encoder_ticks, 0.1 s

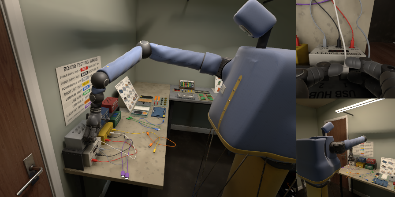R joints 100 15 -113 86 -63 5 76, 871 41 154, 13 10 -99, 8 99 12, 5, tips 0 -16 160, 15 8 162, -15 14 161. Torso joints 796. Base. Camera 531 771 739, 4 -92 -38, -100 -6 5
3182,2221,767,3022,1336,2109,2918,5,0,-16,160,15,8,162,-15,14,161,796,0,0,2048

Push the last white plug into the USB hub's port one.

3182,2220,767,3020,1336,2110,2917,0,0,-13,156,15,11,158,-15,12,158,796,0,0,2048
